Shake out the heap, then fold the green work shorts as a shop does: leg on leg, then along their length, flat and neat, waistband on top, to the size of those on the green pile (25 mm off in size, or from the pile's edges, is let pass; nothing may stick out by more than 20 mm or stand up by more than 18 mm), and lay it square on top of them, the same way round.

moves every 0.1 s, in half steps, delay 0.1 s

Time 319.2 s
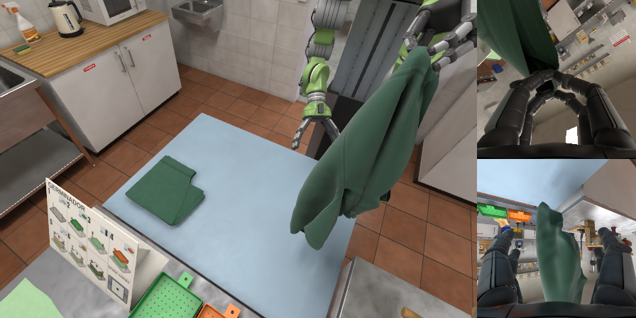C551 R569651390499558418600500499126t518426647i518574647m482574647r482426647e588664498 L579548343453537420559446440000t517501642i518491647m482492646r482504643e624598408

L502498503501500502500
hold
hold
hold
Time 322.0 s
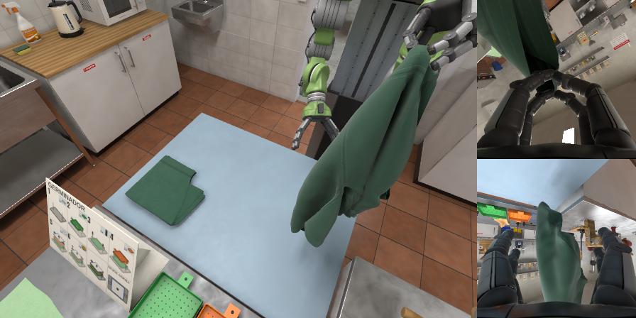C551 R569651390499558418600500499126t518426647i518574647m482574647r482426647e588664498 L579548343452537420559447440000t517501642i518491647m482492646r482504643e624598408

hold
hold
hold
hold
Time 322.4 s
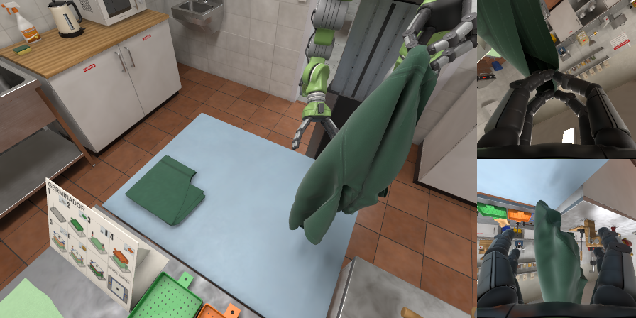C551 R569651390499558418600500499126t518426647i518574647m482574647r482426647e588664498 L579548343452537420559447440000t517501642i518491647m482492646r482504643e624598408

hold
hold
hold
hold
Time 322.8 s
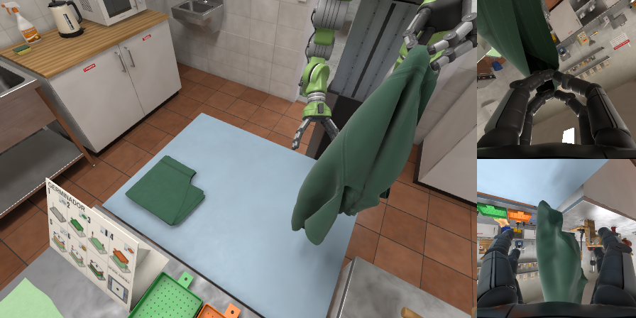C551 R569651390499558418600500499126t518426647i518574647m482574647r482426647e588664498 L579548343452537420559447440000t517501642i518491647m482492646r482504643e624598408

hold
hold
hold
hold
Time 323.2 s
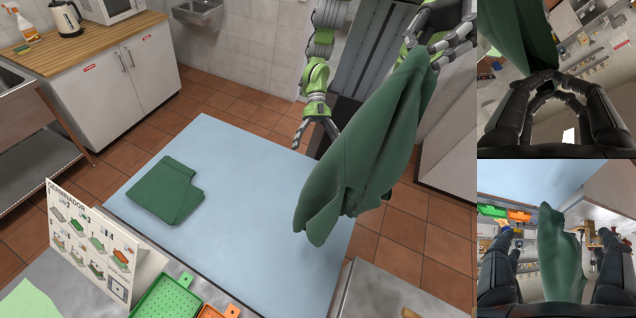C551 R569651390499558418600500499126t518426647i518574647m482574647r482426647e588664498 L579548343452537420559447440000t517501642i518491647m482492646r482504643e624598408

hold
hold
hold
hold
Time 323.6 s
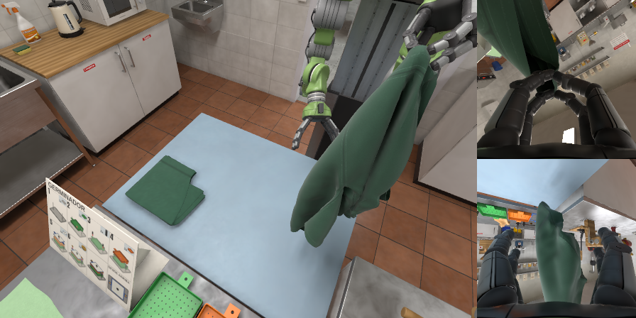C551 R569651390499558418600500499126t518426647i518574647m482574647r482426647e588664498 L579548343452537420559447440000t517501642i518491647m482492646r482504643e624598408

hold
hold
hold
L503498505505494509500
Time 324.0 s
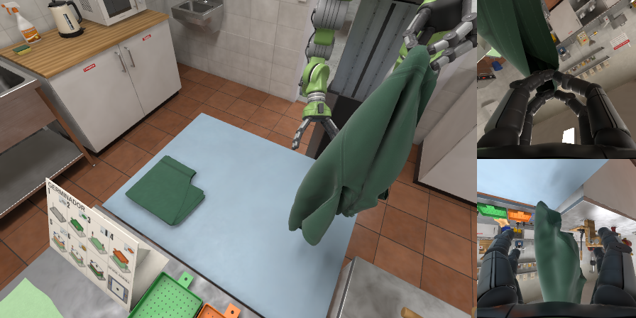C551 R569651390499558418600500499126t518426647i518574647m482574647r482426647e588664498 L579548343452537420559447440000t517501642i518491647m482492646r482504643e624598408

L503502505511490519500
L503502505513490522500
L502502503513490522500
L502502503515488521500
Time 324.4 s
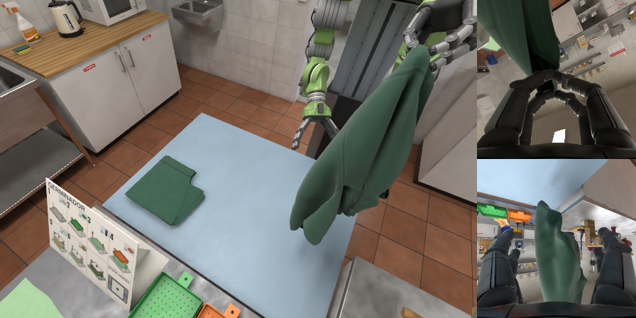C551 R569651390499558418600500499126t518426647i518574647m482574647r482426647e588664498 L579549343453537420569459440000t517501642i518491647m482492646r482504643e624599408

L502504503515488521500
L503502505513490522500
L503502505512490521500
L505502504514488519500
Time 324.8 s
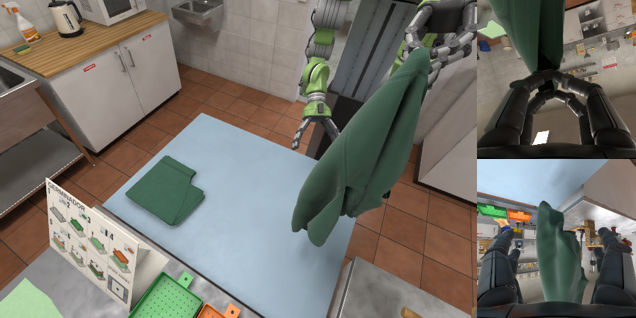C551 R569651390499558418600500499126t518426647i518574647m482574647r482426647e588664498 L579550343454538420580479444000t517501642i518491647m482492646r482504643e623599408

L505504504515488521500
L502504503515490521500
L502502503513490522500
L504502502513490522500
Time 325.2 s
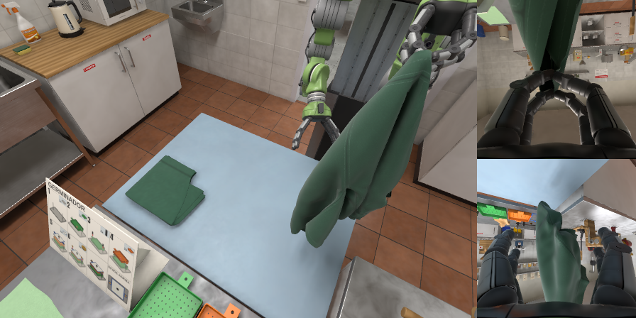C551 R569651390499558418600500499126t518426647i518574647m482574647r482426647e588664498 L579551343454540421586496448000t517501642i518491647m482492646r482504643e623600407

L505502504515488521500
L503502505515488521500
L501502506512490521500
L503502505512490521500
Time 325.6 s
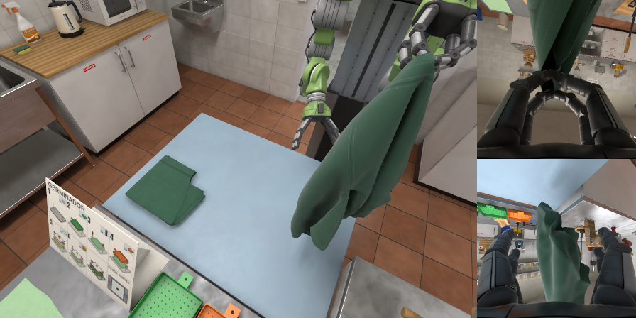C551 R569651390499558418600500499126t518426647i518574647m482574647r482426647e588664498 L579552344454541421589517457000t517501642i518491647m482492646r482504643e623600407

L505502504515490521500
L504502502515488521500
L504502502513488522500
L502502503513490522500
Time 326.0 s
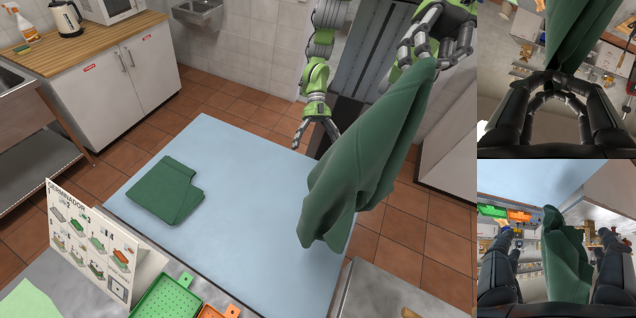C551 R569651390499558418600500499126t518426647i518574647m482574647r482426647e588664498 L580553344454542422588535468000t517501642i518491647m482492647r482504643e622601406

L502502503514490519500
L503500505507494512500
hold
hold
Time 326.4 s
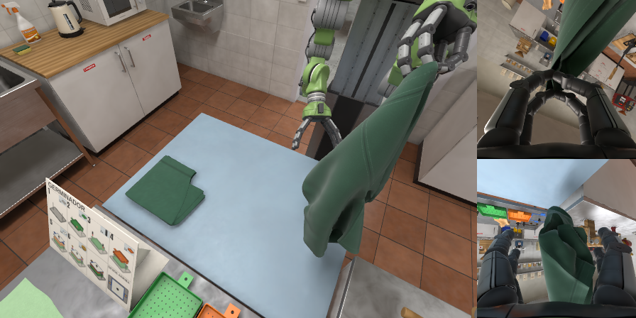C551 R569651390499558418600500499126t518426647i518574647m482574647r482426647e588664498 L580554344454543422585545474000t517501642i518491647m482492647r482504643e622601406

L502498503500500500500
hold
hold
hold
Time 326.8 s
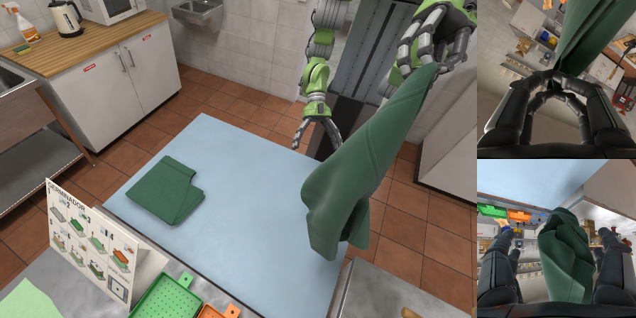C551 R569651390499558418600500499126t518426647i518574647m482574647r482426647e588664498 L580554344454543422586545474000t517501642i518491647m482492647r482504643e622601406

hold
hold
hold
hold
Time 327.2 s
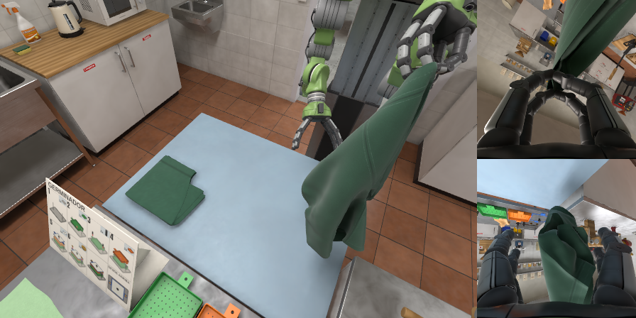C551 R569651390499558418600500499126t518426647i518574647m482574647r482426647e588664498 L580554344454543422586545474000t517501642i518491647m482492647r482504643e622601406

hold
hold
hold
hold
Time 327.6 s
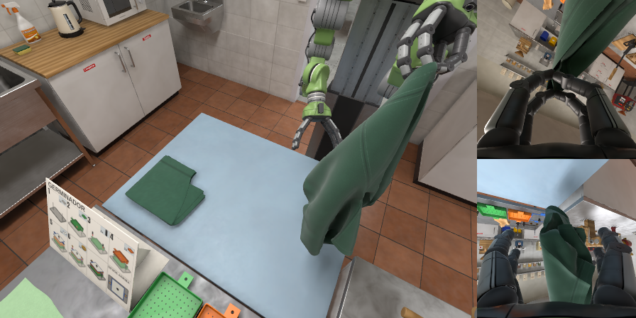C551 R569651390499558418600500499126t518426647i518574647m482574647r482426647e588664498 L580554344454543422586545474000t517501642i518491647m482492647r482504643e622601406

hold
hold
hold
hold
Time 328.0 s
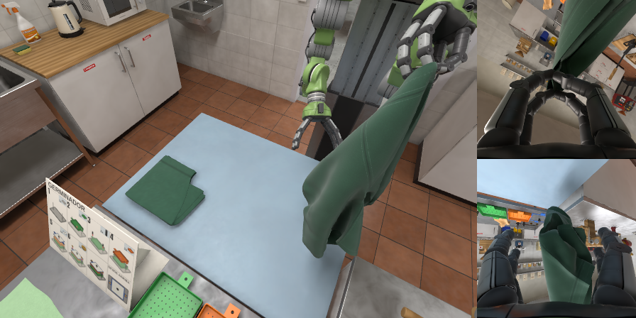C551 R569651390499558418600500499126t518426647i518574647m482574647r482426647e588664498 L580554344454543422586545474000t517501642i518491647m482492647r482504643e622601406

hold
hold
hold
hold
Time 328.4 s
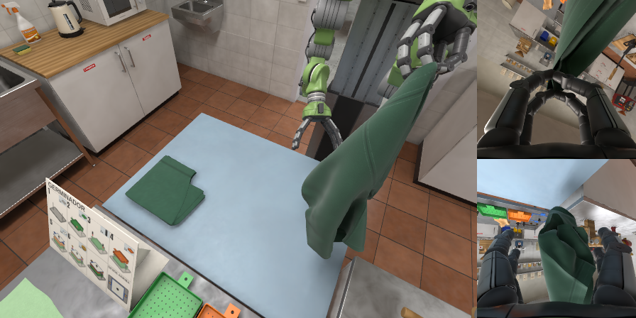C551 R569651390499558418600500499126t518426647i518574647m482574647r482426647e588664498 L580554344454543422586545474000t517501642i518491647m482492647r482504643e622601406

hold
hold
hold
hold
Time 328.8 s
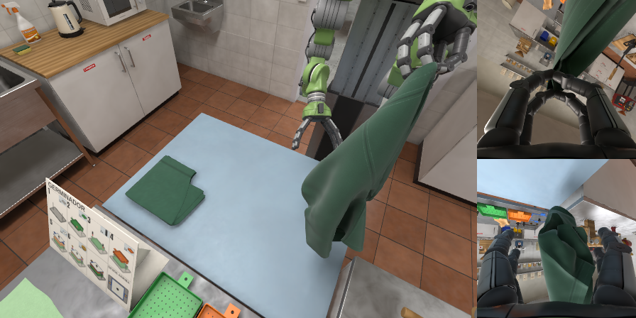C551 R569651390499558418600500499126t518426647i518574647m482574647r482426647e588664498 L580554344454543422586545474000t517501642i518491647m482492647r482504643e622601406

hold
hold
hold
hold
